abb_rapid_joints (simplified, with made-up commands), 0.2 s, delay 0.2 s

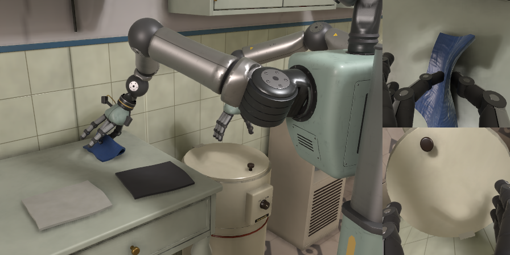R joints 107 -7 -128 60 -62 33 70, 624 20 850, 0 0 -100, 0 100 0, 126, tips 0 -75 145, 23 74 147, 0 74 147, -23 74 147. L joints -61 141 34 79 -67 -3 -113, 634 533 890, 17 51 -84, 56 -75 -35, 5, tips 0 14 144, 23 -78 145, 0 -9 146, -23 -78 145. Torso joints 648. Camera -634 701 1393, 87 -34 -34, -37 -93 0
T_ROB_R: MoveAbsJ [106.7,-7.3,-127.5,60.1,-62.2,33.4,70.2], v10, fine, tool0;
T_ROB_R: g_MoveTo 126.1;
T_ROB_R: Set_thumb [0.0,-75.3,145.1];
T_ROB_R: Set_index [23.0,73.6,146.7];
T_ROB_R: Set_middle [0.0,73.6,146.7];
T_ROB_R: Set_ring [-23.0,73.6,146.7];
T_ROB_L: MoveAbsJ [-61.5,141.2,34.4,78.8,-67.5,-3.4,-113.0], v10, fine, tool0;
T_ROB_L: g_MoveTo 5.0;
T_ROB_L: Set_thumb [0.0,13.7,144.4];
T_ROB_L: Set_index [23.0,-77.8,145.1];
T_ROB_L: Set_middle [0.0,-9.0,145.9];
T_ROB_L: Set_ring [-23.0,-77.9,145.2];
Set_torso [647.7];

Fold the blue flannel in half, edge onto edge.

T_ROB_R: MoveAbsJ [106.7,-7.3,-127.6,60.1,-62.2,33.4,70.1], v10, fine, tool0;
T_ROB_L: MoveAbsJ [-59.8,135.8,35.3,82.2,-61.5,-3.3,-115.6], v150, fine, tool0;
T_ROB_L: g_MoveTo 0.0;
T_ROB_L: Set_thumb [0.0,6.5,142.0];
T_ROB_L: Set_index [23.0,-77.8,144.6];
T_ROB_L: Set_middle [0.0,3.6,141.1];
T_ROB_L: Set_ring [-23.0,-78.3,145.0];
